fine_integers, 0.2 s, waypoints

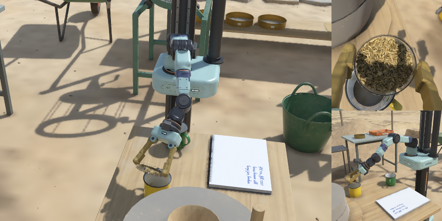R 604 -3 132, 75 -32 -59, -39 -92 0, 86. Camera 1607 172 951, -85 -12 -52, -15 99 3
60428,-305,13250,25953,-5264,13230,8645

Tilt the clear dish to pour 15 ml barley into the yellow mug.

61615,367,13191,25852,-4540,14017,8042
